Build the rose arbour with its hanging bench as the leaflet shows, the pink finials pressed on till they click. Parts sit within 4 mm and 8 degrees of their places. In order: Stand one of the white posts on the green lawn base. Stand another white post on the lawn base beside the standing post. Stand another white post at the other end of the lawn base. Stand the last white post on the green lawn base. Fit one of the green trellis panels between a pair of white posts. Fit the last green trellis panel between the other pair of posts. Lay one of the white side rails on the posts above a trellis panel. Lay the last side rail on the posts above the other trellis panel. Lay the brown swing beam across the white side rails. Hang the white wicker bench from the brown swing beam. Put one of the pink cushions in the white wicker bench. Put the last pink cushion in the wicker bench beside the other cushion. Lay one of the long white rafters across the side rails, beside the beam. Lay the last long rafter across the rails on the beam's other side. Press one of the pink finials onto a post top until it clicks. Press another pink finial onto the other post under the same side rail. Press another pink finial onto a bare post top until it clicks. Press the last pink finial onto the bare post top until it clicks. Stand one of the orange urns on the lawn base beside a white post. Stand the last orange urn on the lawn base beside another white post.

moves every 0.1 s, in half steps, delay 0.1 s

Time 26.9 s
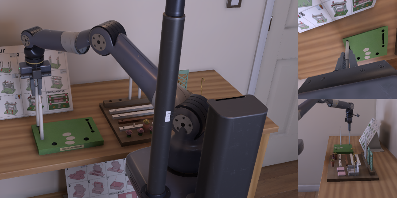C529 R410717625501600500593499536013e480634581

R504520499
R504518499
R502512500
R502504498
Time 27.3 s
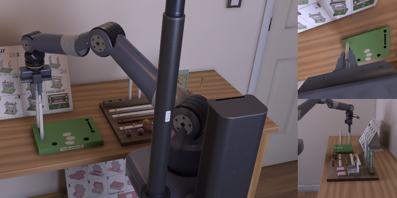C529 R410722625501600500593499536013e479636582

hold
hold
hold
hold
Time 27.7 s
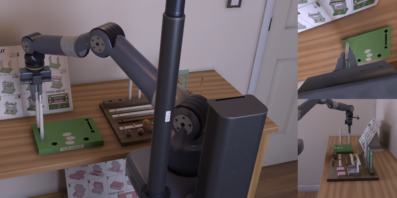C529 R410722625501600500593499536013e479636582

R502498500500500500517
hold
hold
hold
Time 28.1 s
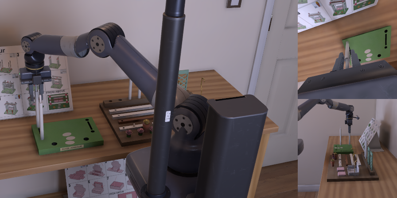C529 R410722625501600500593499536030e479636582

hold
hold
hold
R504478499
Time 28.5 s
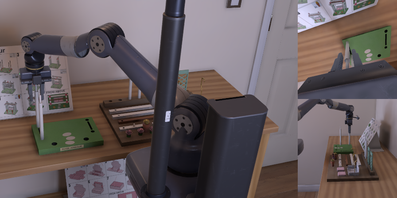C529 R410722625501600500593499536030e479636582

R504456499
R503428497
R506414499500502500500
R521416510500506500500
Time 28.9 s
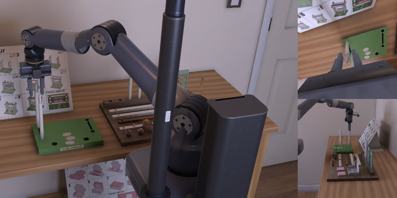C529 R410714625501600500593499536030e480633581

R540430524500512500506
R562452539500516500500
R579468552500516500500
R588484556500514500500
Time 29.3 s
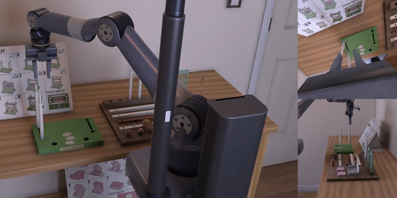C529 R418699630500600500596500529036e487625582

R588492556500514500500
R588496556500514500500
R589498558500514500500
R591498558500514500500
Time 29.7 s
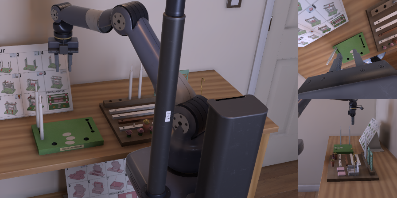C529 R436697642500600500598500518036e498617586

R591500558500514500500
R591498558500514500500
R589498558500512500500
R589498558500512500500
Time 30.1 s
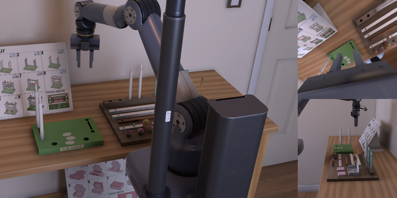C529 R458697656500600499600500506036e509614592

R589500558502514498500
R589498558502514498500
R586498557500514500500
R591500558500514500500
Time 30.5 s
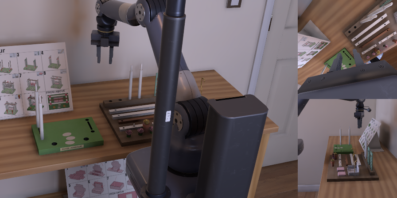C529 R476697669500600499600500496036e517615598

R588500556500512500500
R579504552500512500500
R572512548502512500500
R550518532
